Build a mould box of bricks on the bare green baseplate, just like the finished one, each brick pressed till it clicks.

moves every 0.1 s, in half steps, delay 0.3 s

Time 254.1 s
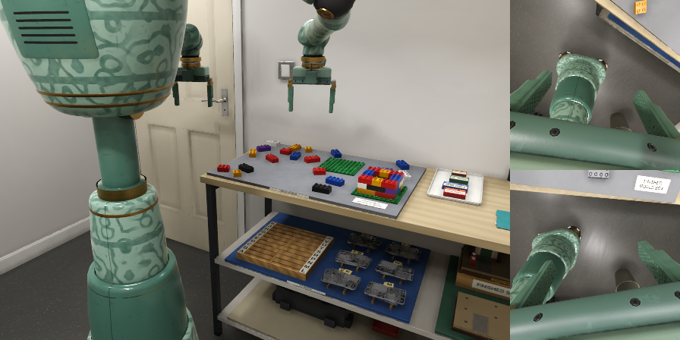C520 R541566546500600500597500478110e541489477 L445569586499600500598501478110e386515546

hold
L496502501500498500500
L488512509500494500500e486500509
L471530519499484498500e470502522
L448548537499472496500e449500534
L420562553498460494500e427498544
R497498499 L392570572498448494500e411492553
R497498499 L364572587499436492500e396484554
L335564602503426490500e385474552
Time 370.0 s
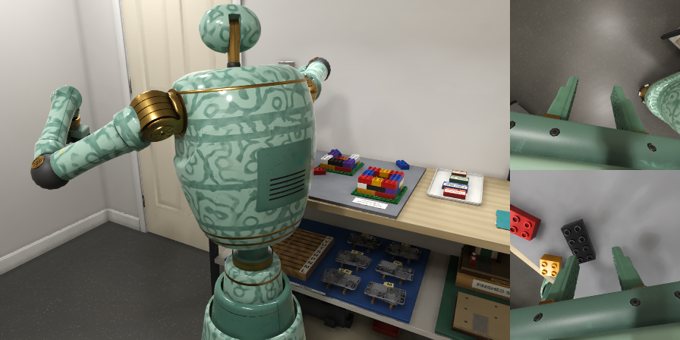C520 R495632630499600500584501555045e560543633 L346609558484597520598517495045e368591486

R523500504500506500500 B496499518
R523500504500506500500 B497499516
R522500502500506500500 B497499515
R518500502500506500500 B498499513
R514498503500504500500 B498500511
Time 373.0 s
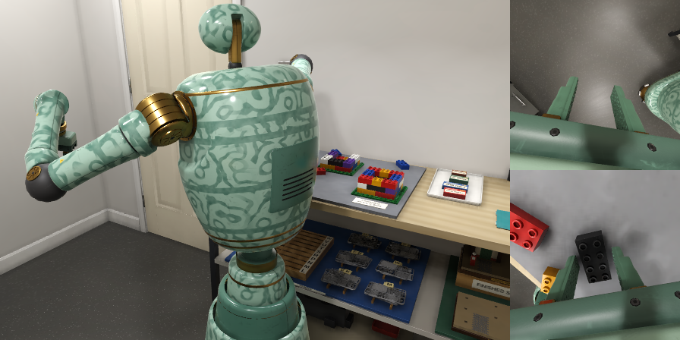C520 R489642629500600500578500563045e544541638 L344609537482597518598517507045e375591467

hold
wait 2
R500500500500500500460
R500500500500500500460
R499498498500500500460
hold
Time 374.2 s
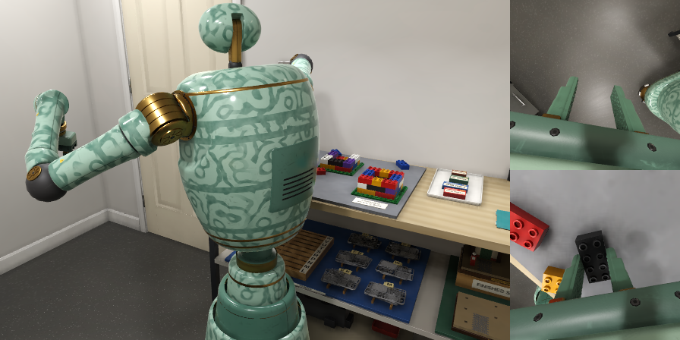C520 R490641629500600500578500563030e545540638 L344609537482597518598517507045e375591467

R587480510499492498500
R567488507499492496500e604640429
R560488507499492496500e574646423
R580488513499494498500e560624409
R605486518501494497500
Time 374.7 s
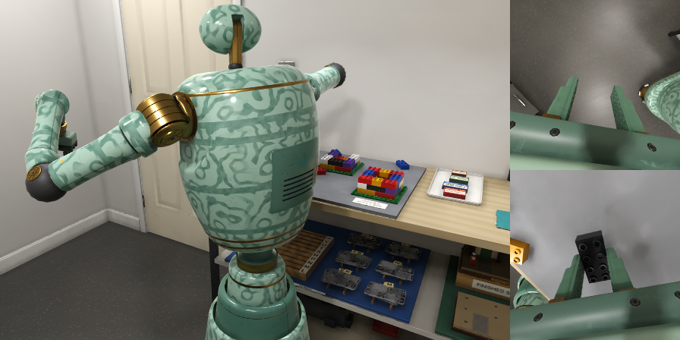C520 R509632633499600500573501569030e577552625 L344609537482597518598517507045e375591467

R625484522500492496500
R632482523500492496500
R633486525499492496500
R633488525499492496500e520526428
R633490525500492496500e512524440
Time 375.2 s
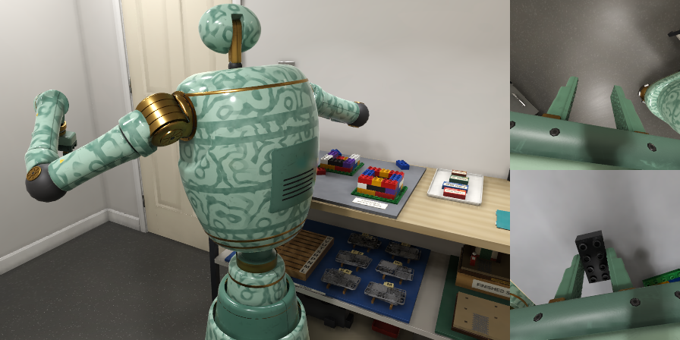C520 R531628637499600499568501574030e593582601 L344609537482597518598517507045e375591467

R632492523500490496500e506520453
R630494522500490496500
R625498522499490498500e506500476
R613500522499490498500e502502489
R596504517500490496500e501498497
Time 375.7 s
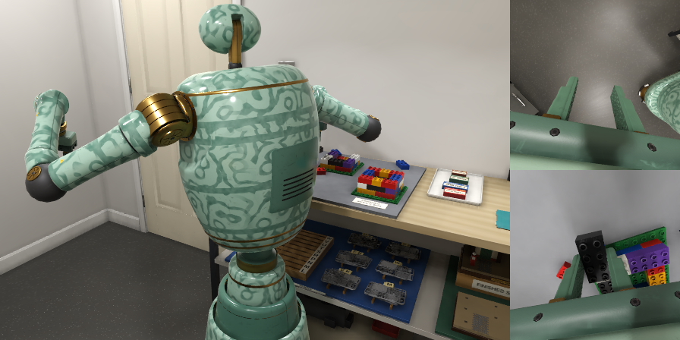C520 R565625643501600499561501579030e598589583 L344609537482597518598517507045e375591467

R573508513500492496500
R550512509501494497500
R530512506
hold
R504500500499500498500
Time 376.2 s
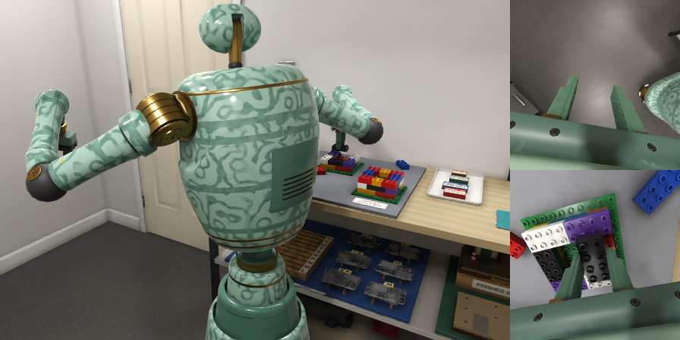C520 R591626647502600498554501584030e598590579 L344609537482597518598517507045e375591467

hold
hold
R502506499
R502512499
R502516499
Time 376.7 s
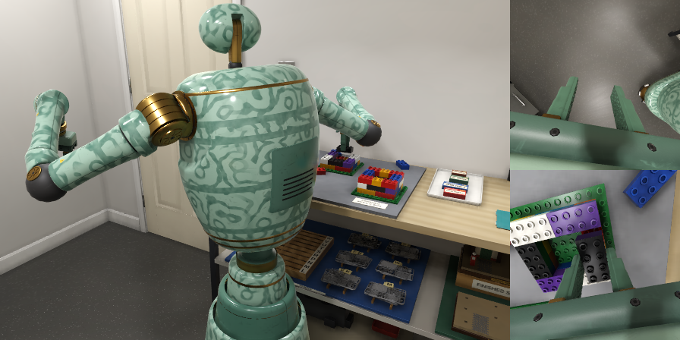C520 R595628648503600498553500585030e597592580 L344609537482597518598517507045e375591467

R500514500
R496508501
R495504504
R497504503503500503500
R500504500504500505500
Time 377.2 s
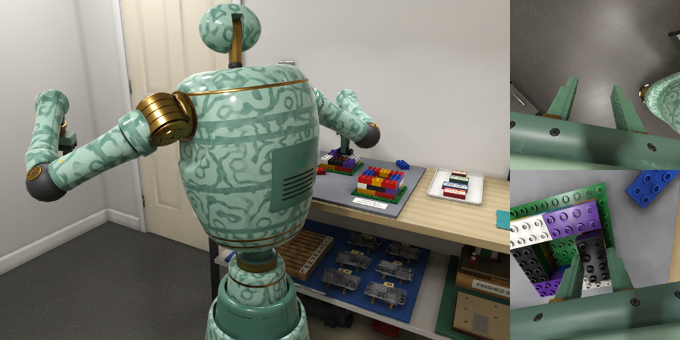C520 R595631648503600498553500585030e596594580 L344609537482597518598517507045e375591467

hold
hold
hold
R499510498
R499518498497498499500
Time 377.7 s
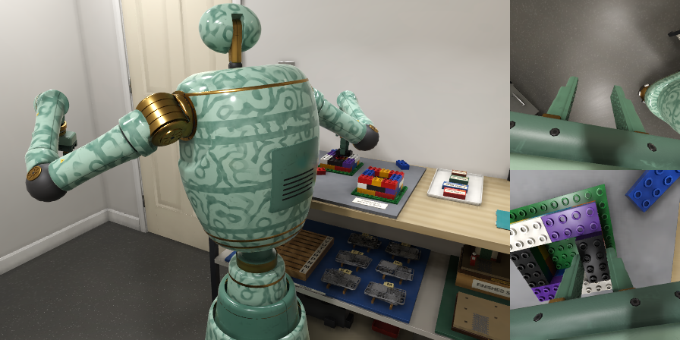C520 R595632649501600500553500585030e595596579 L344609537482597518598517507045e375591467

R503516501
R504504505500500500500
R502502499
R498500494
R498506494
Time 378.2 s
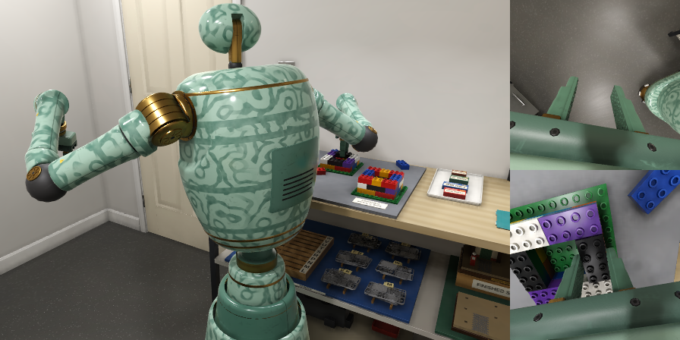C520 R595635649501600499552501585030e594597579 L344609537482597518598517507045e375591467

R499514498
R500522500
R500530500
R500530500
hold
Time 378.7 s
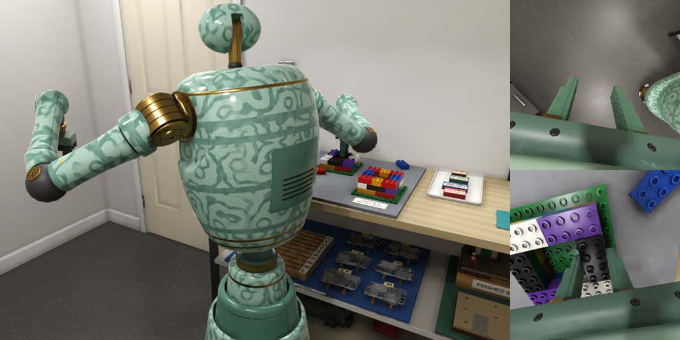C520 R595635648501600500552500585030e594598579 L344609537482597518598517507045e375591467

hold
R500514500
R500502500500500500500
R500500500
R500500500500500500515
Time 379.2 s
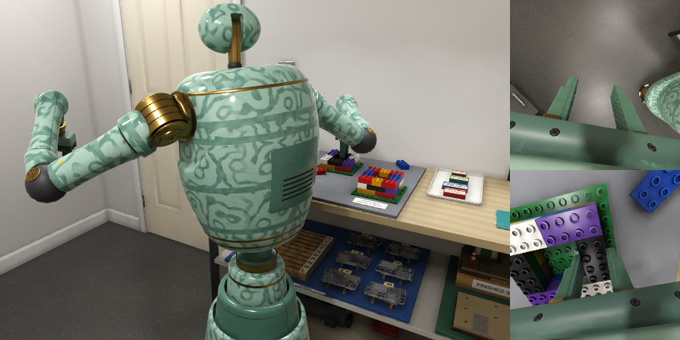C520 R595636648502600500552499585031e593599579 L344609536482597518598517507045e375591468

hold
hold
hold
R500494500
R496472501
R486450507
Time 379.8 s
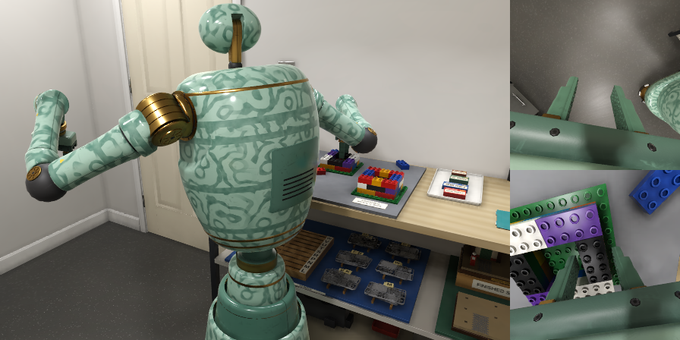C520 R595636648502600500552499585045e594598579 L344609537482597518598517507045e375591467

R449452530501502502500e513460536
R411468554501504502500e498464565
R389486569e487466584
R384496573500502500500e476466590
R384504571501504502500e468466591
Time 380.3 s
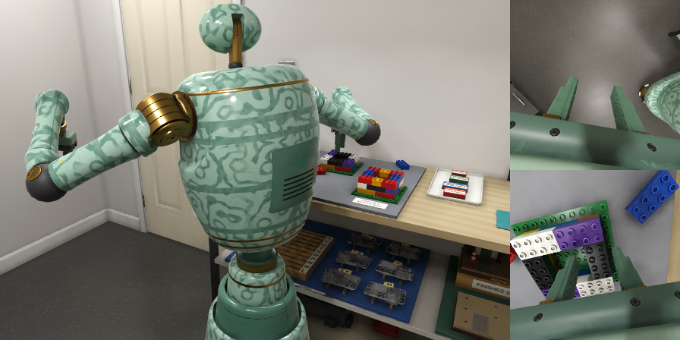C520 R588628652501600500553499585045e597592582 L344609537482597518598517508045e375591467

R385506570e461458591
R388512567501502502500e456450589
R394514565501502502500e453422590
R417516552e458388577
R444512540503502501500e452348567
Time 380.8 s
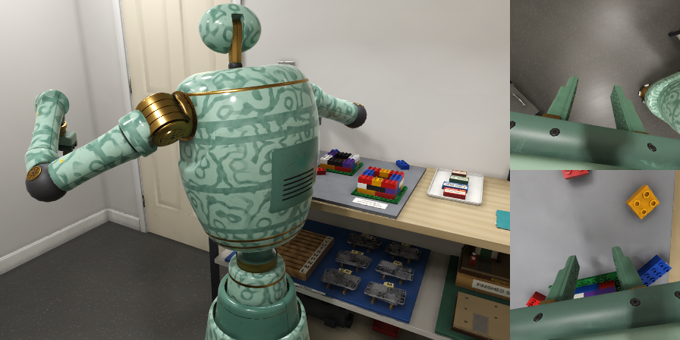C520 R557628671501600499555500583045e590582605 L344609537482597518598517507045e375591467

R461512532503502503500e431346560
R463512533503502503500e419394552
R466522528503502501500
R473524519
R486514509
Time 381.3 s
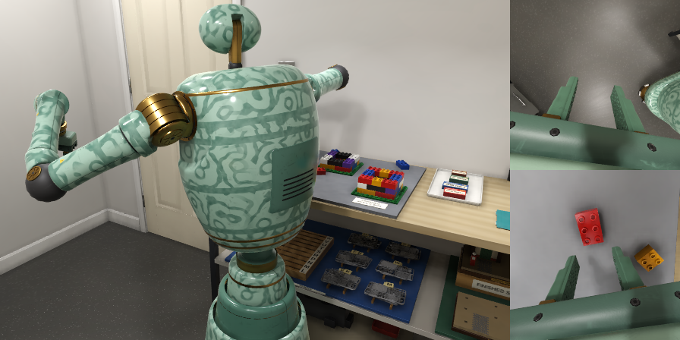C520 R540632682501600499557500582045e576550625 L344609537482597518598517507045e375591467

hold
hold
R499500498501500502500
R499506498
R499518498
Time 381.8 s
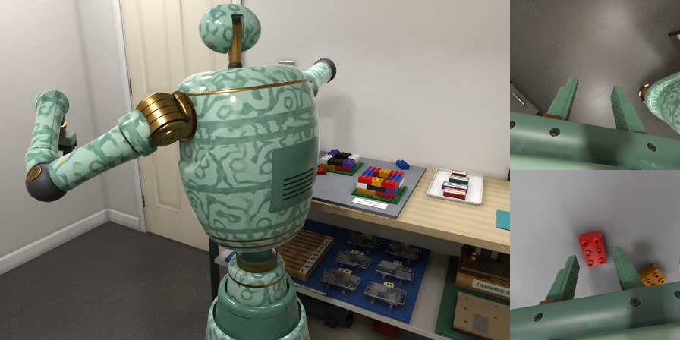C520 R535636686501600500557500582045e565544631 L344609537482597518598517507045e375591467

R499528498500502500500
R499530498
R500522500
R500510500
hold
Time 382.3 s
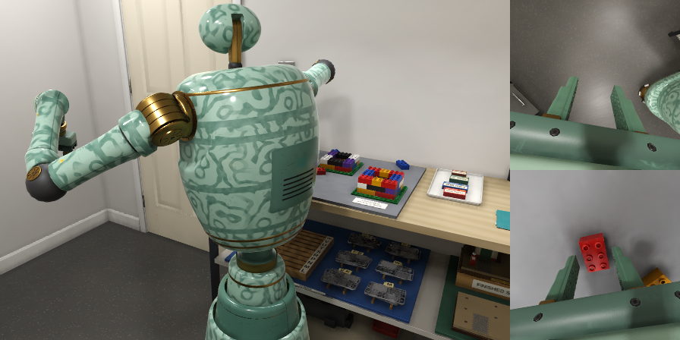C520 R535640685500600500558500581045e564545632 L344609537482597518598517507045e375591467

hold
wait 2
R500500500500500500460
R500500500500500500460
R499500498500500500463
hold
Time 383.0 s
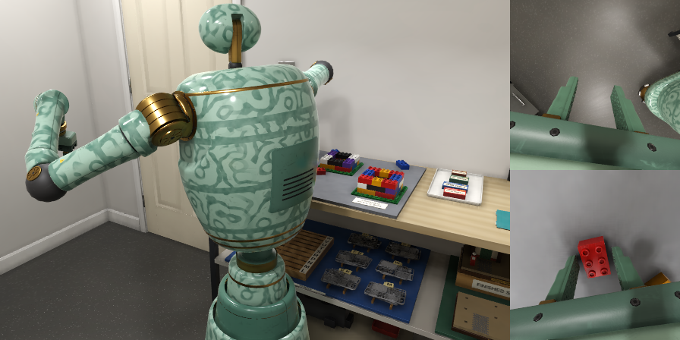C520 R535642685500600500558500581045e563546633 L344609537482597518598517507045e375591467

R503492497
R512474493
R523458487500498500500
R540458476e578532456
R548466467498498501500e602604436
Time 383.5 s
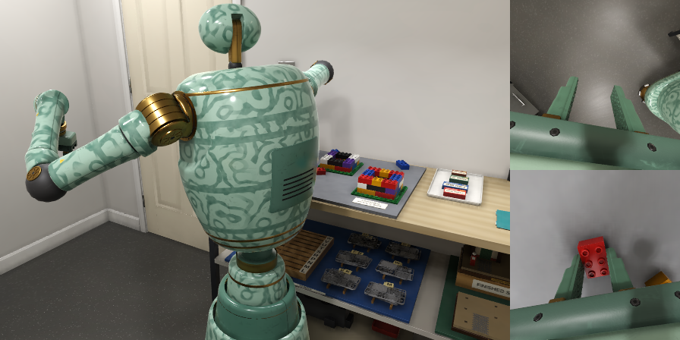C520 R535641685500600500558500581030e563546633 L344609537482597518598517507045e375591467

R548474463498496501500e588654427
R563474457
R585472447499498498500
R605472437499498496500
R610476435499498496500
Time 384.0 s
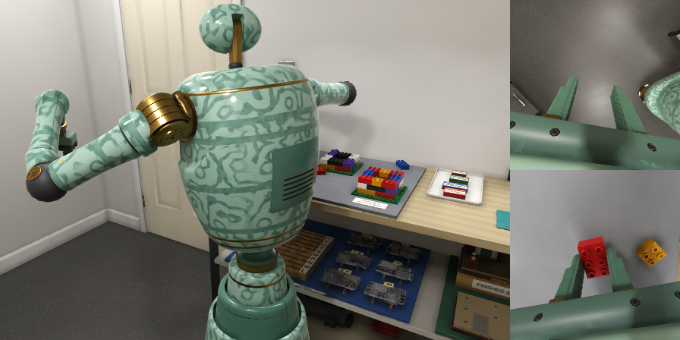C520 R545632678498600500556501583030e583564620 L344609537482597518598517507045e375591467

R608482436499498498500
R603488438499498498500
R590496445499496498500
R575504455
R556512466497498499500
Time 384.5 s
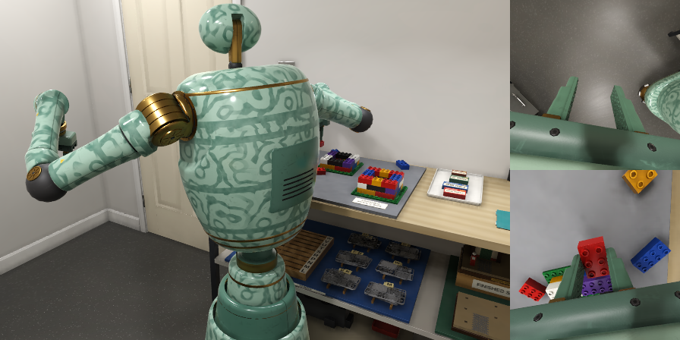C520 R571626663499600501554500584030e594584598 L344609537482597518598517507045e375591467

R535518479
R517514489499498498500
hold
hold
R500502500e496506501
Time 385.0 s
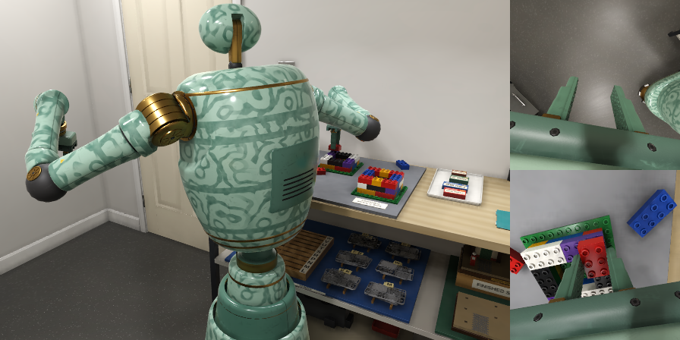C520 R586628654500600500553500585030e597589585 L344609537482597518598517507045e375591467

R499506498e494512500
R499510498
R501508502
R502504506
R501502502
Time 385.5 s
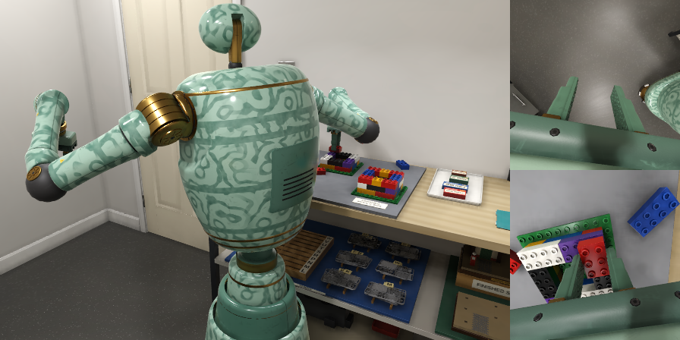C520 R586629653500600500552500585030e597591584 L344609537482597518598517507045e375591467

R496502495
R498508494
R499516498
R502524499
R502532499
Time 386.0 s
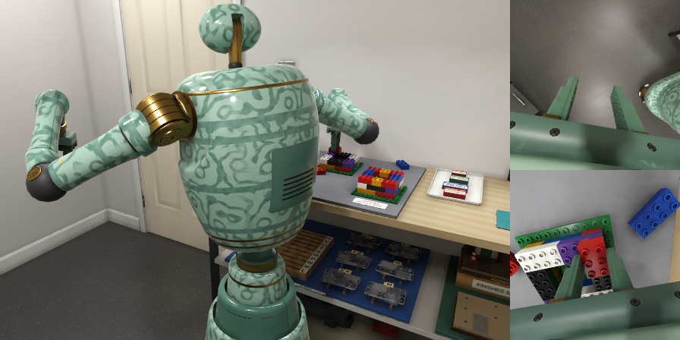C520 R586630653500600500552500585030e596591584 L344609537482597518598517507045e375591467

R502528499
hold
hold
R502514499500500500500
R500504500
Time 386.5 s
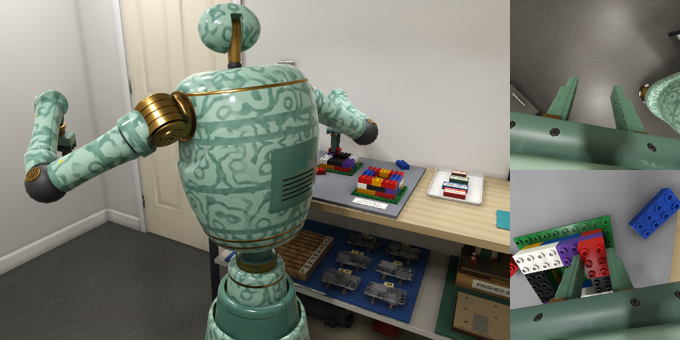C520 R586631653501600501552499585030e596592584 L344609536482597518598517508045e375591468

R500502500
R500502500500500500515
hold
R500500500
hold
R499494498
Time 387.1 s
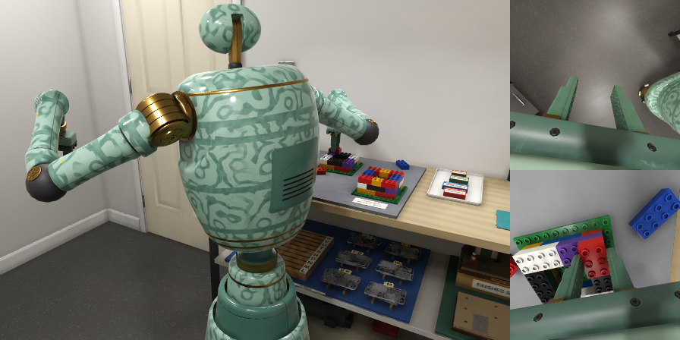C520 R586631654501600501552499585044e596592584 L344609537482597518598517507045e375591467

R500474500500502500500
R498456505500508500500
R481458530500532500500
R464472558500558500500e495456562
R447492588500568500500
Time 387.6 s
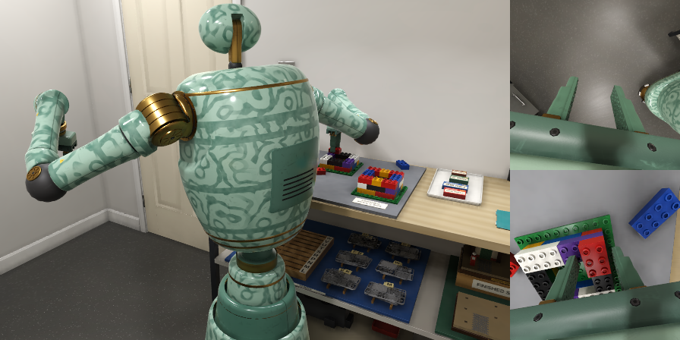C520 R586629654501600501553499585045e597591584 L344609537482597518598517507045e375591467

R437510605500568500500
R432524609501564502500
R435532605501562502500
R446538589501560502500
R463538572502554499500
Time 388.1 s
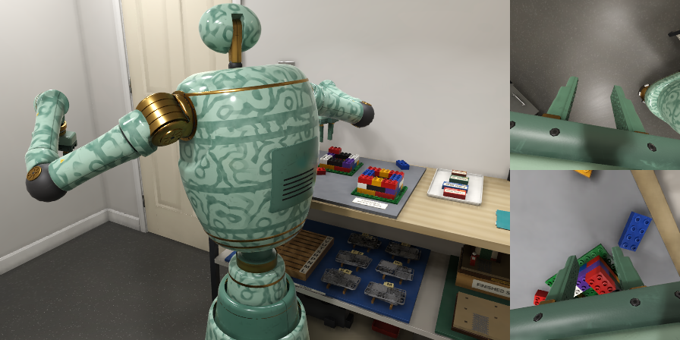C520 R575624670501600500585500553045e594578602 L344609537482597518598517508045e375591467

R480534548506542498500
R492526531506526498500
R498520511503512501500
hold
hold
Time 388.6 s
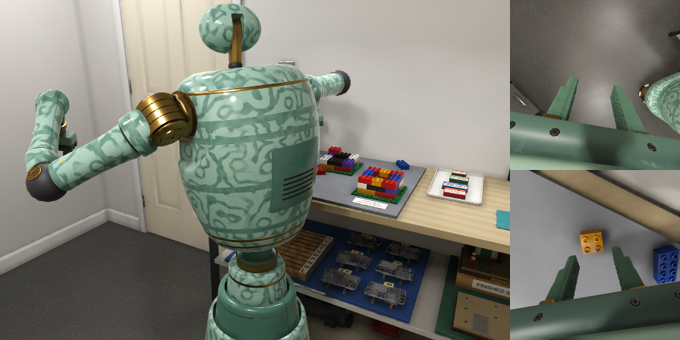C520 R562634691501600499600499506045e576553625 L344609537482597518598517507045e375591467

hold
R499514498
R499526498500502500500
R499530498
R499524498
